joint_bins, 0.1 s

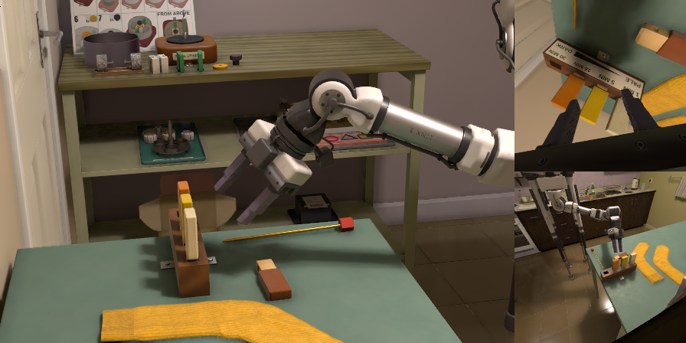R joints -76 69 70 97 110 70 -48, 836 243 958, 64 -15 -76, -40 77 -49, 59. Torso joints 643. Base. Camera 984 1383 1445, -15 -92 -36, -99 17 -2

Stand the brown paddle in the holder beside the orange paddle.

131 131 125 115 116 140 116 136 128 128 128 128
